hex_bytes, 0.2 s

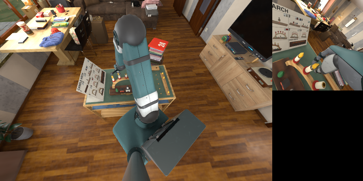R -166 666 567, 0 100 1, -44 0 90, 0, tips 5 39 125, 26 55 126, 6 45 69. Base. Camera 1709, 0 87 50, 100 0 0

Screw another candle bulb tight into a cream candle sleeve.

800800800800800800FFF8147F1801800813801800800800800800800
